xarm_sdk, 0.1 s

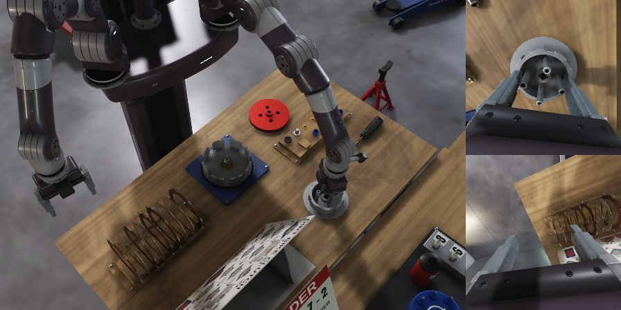R 324 -433 1166, 0 0 -100, 0 100 0, 94. L 571 217 903, -1 0 -100, 93 -37 -1, 80. Base. Camera 1029 -420 2173, -48 31 -82, 57 82 -2
right.set_servo_cartesian([323.5, -432.9, 1166.2, 179.9, -0.1, -180.0])
right.set_gripper_position(850)
left.set_servo_cartesian([571.2, 217.3, 903.4, -179.2, 0.2, 68.4])
left.set_gripper_position(725)
base.move(0.0, 0.0, 0.0)

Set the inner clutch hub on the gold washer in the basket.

right.set_servo_cartesian([323.4, -432.9, 1166.1, 179.9, -0.2, -180.0])
left.set_servo_cartesian([571.5, 217.0, 900.8, -179.4, 0.1, 68.4])
base.move(0.0, -0.1, 0.0)
